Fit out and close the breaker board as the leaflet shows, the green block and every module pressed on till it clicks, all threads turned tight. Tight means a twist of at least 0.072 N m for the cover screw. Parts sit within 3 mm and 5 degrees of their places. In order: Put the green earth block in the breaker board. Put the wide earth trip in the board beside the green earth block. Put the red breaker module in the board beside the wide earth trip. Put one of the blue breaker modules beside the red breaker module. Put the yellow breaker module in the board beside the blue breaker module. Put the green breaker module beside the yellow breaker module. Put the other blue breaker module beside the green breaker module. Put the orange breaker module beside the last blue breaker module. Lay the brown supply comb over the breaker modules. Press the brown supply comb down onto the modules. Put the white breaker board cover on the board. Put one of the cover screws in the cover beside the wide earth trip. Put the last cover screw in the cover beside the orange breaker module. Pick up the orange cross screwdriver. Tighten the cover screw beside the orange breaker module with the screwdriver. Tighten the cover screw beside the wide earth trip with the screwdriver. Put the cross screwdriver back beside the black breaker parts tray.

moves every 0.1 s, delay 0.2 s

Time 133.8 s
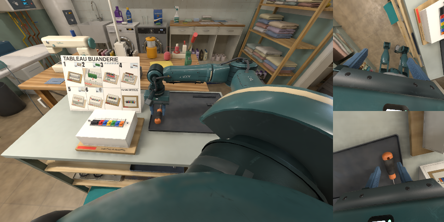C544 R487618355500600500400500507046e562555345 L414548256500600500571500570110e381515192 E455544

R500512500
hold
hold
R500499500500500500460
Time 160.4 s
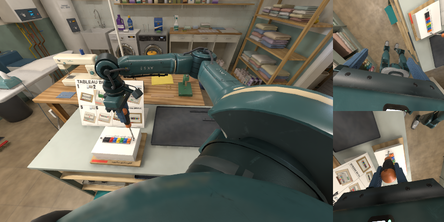C544 R454598333500600500490500401032e528548350 L414549256500600500571500570110e382514191 E455544

R500507501
R501505501
hold
hold
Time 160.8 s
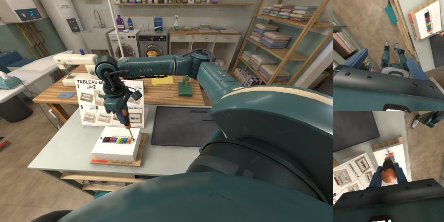C544 R454599333499600499490499401032e528549351 L414549256500600500571500570110e382514192 E455544

hold
R502504502501524499500
R503505503501549499500
R504505504500558499500
R505505503500559499500
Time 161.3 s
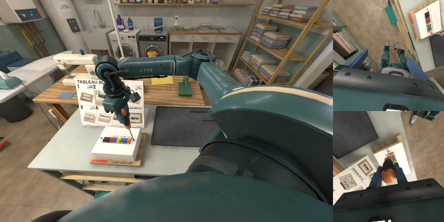C544 R454599333500600500457500410032e528549351 L414549256500600500571500570110e382514192 E455544

R505505502500559499500e503501500
R505505501500559499500e503500500
R505505500499559499500e503501500
R505505499499559499500e503502500
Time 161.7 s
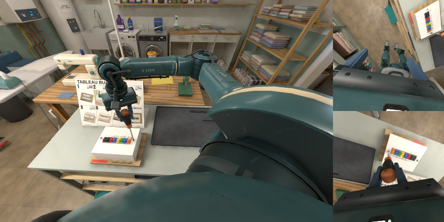C544 R455600334499600500403499475032e530549351 L414549256500600500571500570110e382514191 E455544

R504505498499559499500
R503505497499559499500
R503505497499559499500
R502505497499559499500
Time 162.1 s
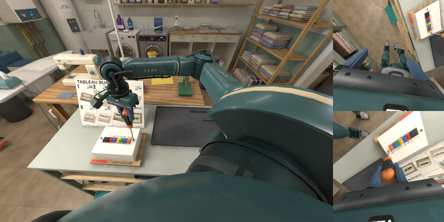C544 R457599333499600501418499558032e531550351 L414549256500600500571500570110e382514191 E455544

R501505497499560500500
R500505496499559500500
R499505497499559500500
R498505498499559500500e499500500
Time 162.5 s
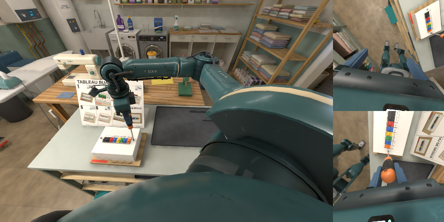C544 R457599332500600500492500600032e531551351 L414549256500600500571500570110e382514192 E455544

R497505498500559500500
R497505499500559500500
R497505500500559500500
R497505501500559500500
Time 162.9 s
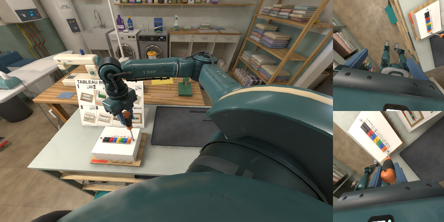C544 R456599331500600500570500571032e529551351 L414549256500600500571500570110e382514192 E455544

R497505501500559500500
R498504502500555500500
R499499501501533500500
R500495501501505500500
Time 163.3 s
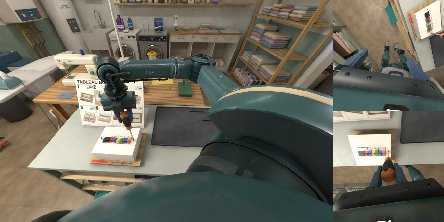C544 R455599331500600499600500495032e528552350 L414549256500600500571500570110e382514192 E455544

R501494500501475500500
R502496499501453500500
R503499499501444500500
R503500501500443500500e505496501
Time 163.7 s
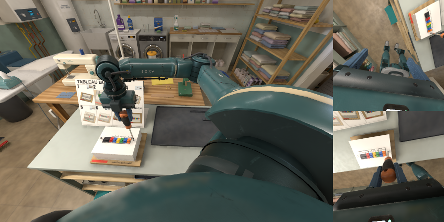C544 R456598331500600500598500522032e528552350 L414549256500600500571500570110e382514191 E455544

R503500501500443500500
R502499502500442501500
R502500502500442501500
R501500502500442500500
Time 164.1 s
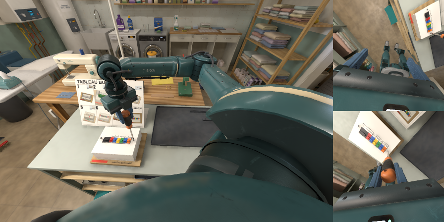C544 R457598331500600500547500588032e530551350 L414549256500600500571500570110e382514191 E455544

R501500502501442500500
R500500503501442500500e500497500
R500500503500442500500
R499500503500442501500
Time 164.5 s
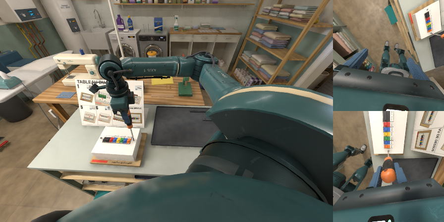C544 R457598332500600500464500593032e530551350 L415549256500600500571500570110e382514191 E455544

R498500502500442501500
R498499502501443500500
R498499501501443500500
R498500501500442500500e497497500
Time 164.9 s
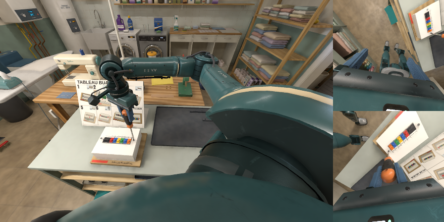C544 R457598333500600500406500534032e530551350 L414549256500600500571500570110e382514191 E455544

R497500500500442500500
R497500500501442500500
R497500499501442500500
R498500499500442500500
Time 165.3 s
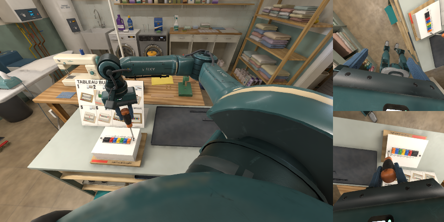C544 R456598333500600500413500451032e529549350 L414549256500600500571500570110e382514191 E455544

R498500499500443500500e498497500
R498500498500447501500
R499499498500466501500
R500499499500487500500
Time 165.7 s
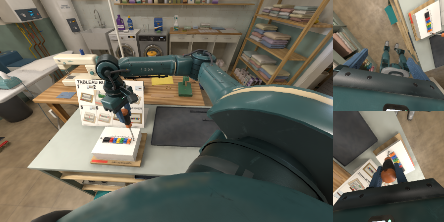C544 R455598333500600500478500402032e528549350 L414549256500600500571500570110e382514191 E455544

hold
R500500500
R500501500
R500506500
R500510500500504500500
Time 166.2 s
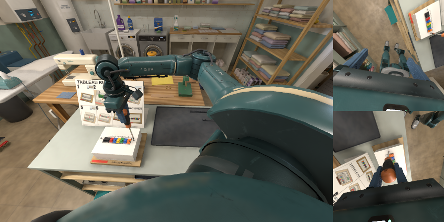C544 R455598333500600500489500401032e528549350 L414549256500600500571500570110e382514191 E455544

R500507501500524500500
R501508502500546500500
R502508503499557500500
R503508502499559500500
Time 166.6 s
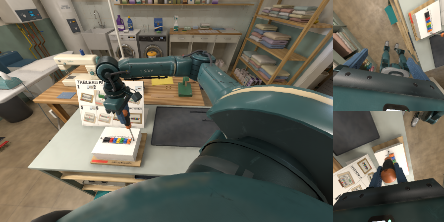C544 R454599333500600501466500406032e528550351 L414549256500600500571500570110e382514192 E455544

R503508501499559500500e503503500
R503508501499559500500e503502500
R503508500499559500500e503501500
R503508499500559500500e503502500
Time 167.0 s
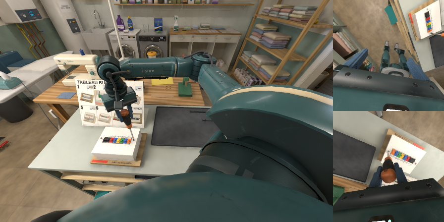C544 R455599334500600500407500464032e529550351 L414549256500600500571500570110e382514192 E455544

R503508499500559500500e504505500
R503508499499559500500
R502508499499559500500
R501507498499560500500
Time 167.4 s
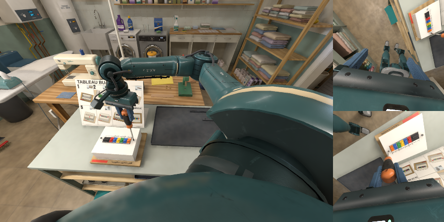C544 R456599333500600500412500548032e530550351 L414549256500600500571500570110e382514192 E455544

R500507498500559499500
R500507498500559499500
R500507498500559500500
R499507499500560500500
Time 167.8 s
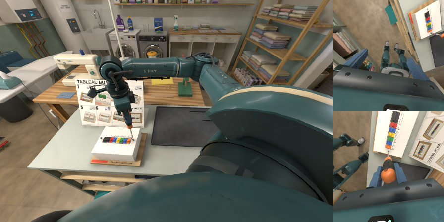C544 R457599332500600500480500598032e530552351 L414549256500600500571500570110e382514192 E455544

R499507500500560500500
R498508500500559499500
R498508500500559499500e499501500
R499508500500559499500
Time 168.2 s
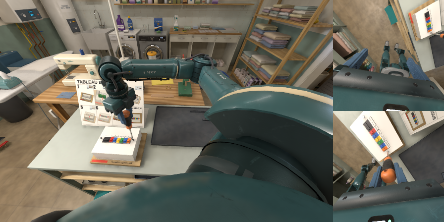C544 R456599332499600500563501578032e529553350 L414549256500600500571500570110e382514192 E455544

R499508501500559499500
R499507502500555499500
R500502501500533499500
R501497500500505499500
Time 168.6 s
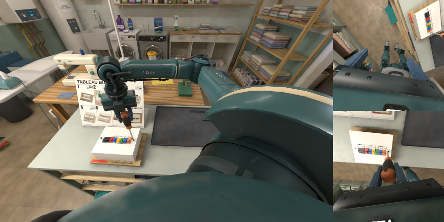C544 R455599331499600500600501504032e528553350 L414549256500600500571500570110e382514192 E455544

R502496500501475500500
R501497500501453500500
R502499500501444500500
R502500500500443500500
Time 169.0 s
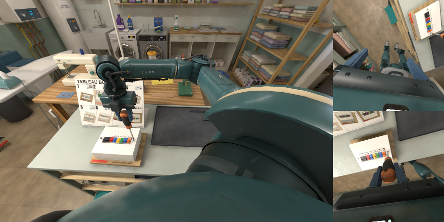C544 R456598331500600500599500511032e529553350 L414549256500600500571500570110e382514191 E455544

R502500501500443500500
R502500502500442500500
R502500502500442501500
R501500502500442501500e504494501
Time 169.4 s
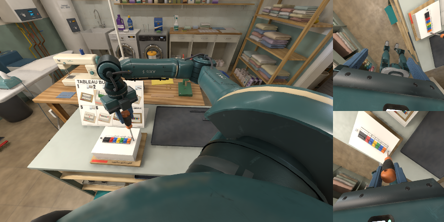C544 R457598331500600500557500582032e529552350 L414549256500600500571500570110e382514191 E455544

R500500502501442500500
R500499502501442500500
R499500502500443500500
R499500502500443500500
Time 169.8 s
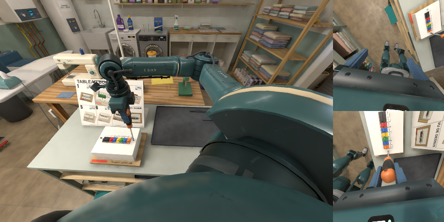C544 R457597332500600500474500597032e530550350 L414548256500600500571500570110e382514191 E455544

R499500502500442500500
R499500502501442500500
R498500501501442500500
R497500500500442500500
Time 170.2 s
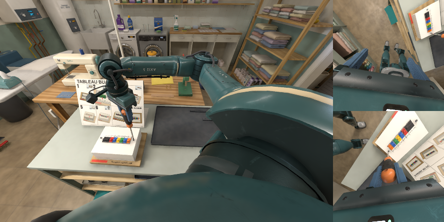C544 R457597333500600500410500544032e530550350 L414548256500600500571500570110e382514191 E455544

R497500500500442500500e498497500
R498500500500442501500
R498500499501443501500
R499500499501443500500
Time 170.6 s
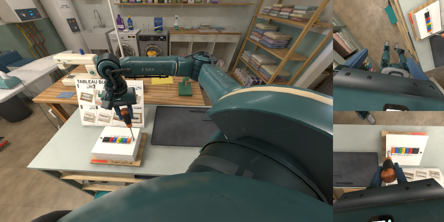C544 R456598333500600500413500451032e529550350 L414549256500600500571500570110e382514191 E455544

R499499498501442500500
R499499498500446500500
R499500499500466500500
R499500500500487500500
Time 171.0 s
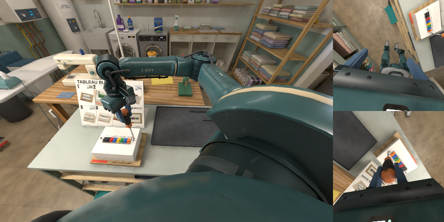C544 R455598333500600500470500405032e529550350 L414549256500600500571500570110e382514191 E455544

hold
hold
R499502499
R499504498
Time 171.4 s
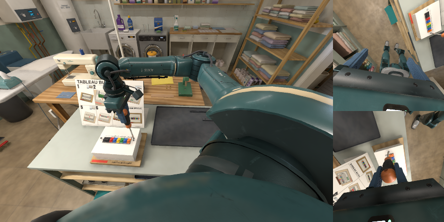C544 R455598333500600500490500401032e528550350 L414549256500600500571500570110e382514191 E455544

R499506498e499499500
R499506499
hold
R500506500
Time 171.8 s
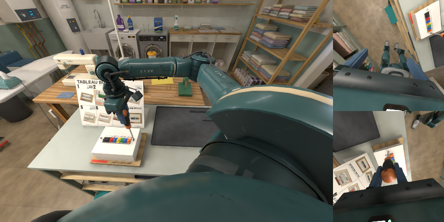C544 R454599332500600501490501401032e527550350 L414549256500600500571500570110e382514191 E455544

hold
hold
R501506501499524500500
R501505502499549500500
R502505503499559500500
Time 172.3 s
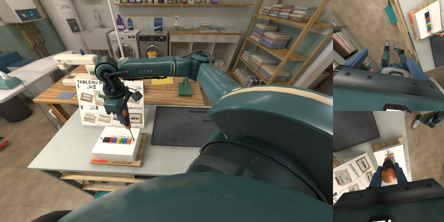C544 R454599332500600501486501401032e527550350 L414549256500600500571500570110e382514192 E455544

R502505502499559500500
R503505502499559500500
R503505501500559500500
R503505501500559500500
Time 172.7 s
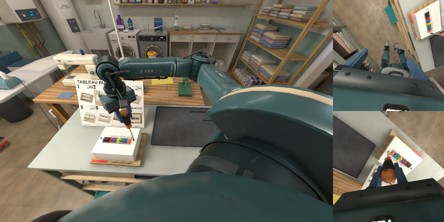C544 R455599333500600500416500445032e528551350 L414549256500600500571500570110e382514191 E455544

R503505500499559500500
R503505500499559500500e503501500
R503505499500559500500
R502505499500559500500
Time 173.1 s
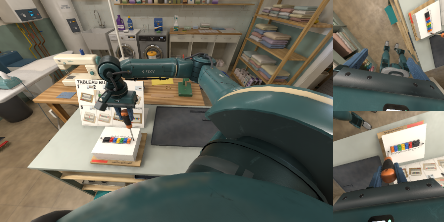C544 R456599333500600500404500528032e530552350 L414549256500600500571500570110e382514191 E455544

R502505499499559499500
R501505499499560499500
R501505498500560499500
R500505497500559499500
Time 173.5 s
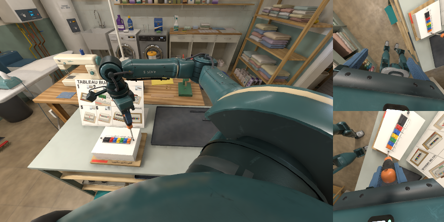C544 R457599333500600500470500595032e530553350 L414549256500600500571500570110e382514191 E455544

R500505498500559500500
R500505499500559500500
R499505499499559500500e500500500
R499505500500559499500e498500500
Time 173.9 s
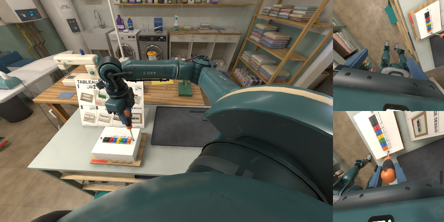C544 R457599331499600500553500585032e530554350 L414549256500600500571500570110e382514192 E455544

R499505500500560499500
R499505501500560499500
R499504501500555499500
R500499500500532499500
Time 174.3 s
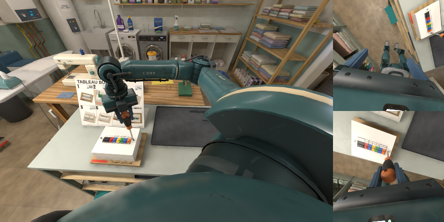C544 R456599331499600500597501524032e529554350 L414549256500600500571500570110e382514192 E455544

R501495500500504499500
R501493500500475500500
R502496500500454500500
R502499500501444500500
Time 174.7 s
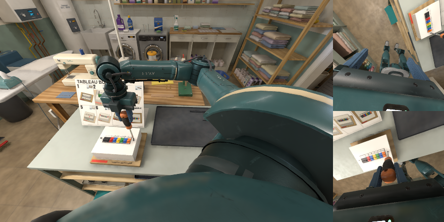C544 R456598331500600500600500494032e528554350 L414549256500600500571500570110e382514191 E455544

R502500501501442501500
R501500502500442501500
R501500502500443500500
R501500502501443500500e503494501
